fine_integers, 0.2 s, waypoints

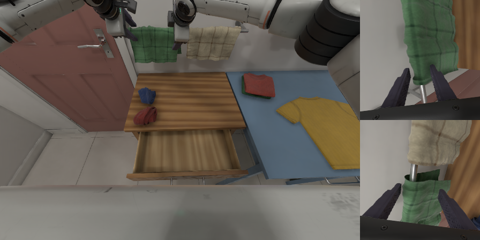R 758 24 1089, 75 20 -63, -64 -2 -77, 85. L 765 206 1104, 76 -7 -64, -65 -1 -76, 45. Base. Head 0 56. Camera 141 0 1328, 56 0 -83, 0 -100 0
75819,2433,108929,-17383,15537,-6094,8483,76453,20630,110439,-17086,17411,-8655,4461,0,0,0,0,9780

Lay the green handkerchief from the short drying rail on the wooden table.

76319,2433,109729,-17383,15537,-6094,8183,76419,20544,110440,-17101,17380,-8642,4161,21,-1,0,-15,9752
